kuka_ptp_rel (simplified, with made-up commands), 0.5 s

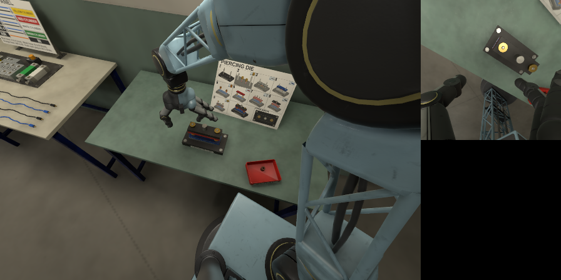R joints -60 21 7 106 -3 53 114, 307 561 252, 0 0 -100, 71 -71 0, 99, tips 0 -62 176, 30 122 159, 0 60 178, -30 125 157. Torso joints 486. Camera -3 239 821, 43 27 -86, 53 -85 0

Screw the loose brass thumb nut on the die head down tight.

END
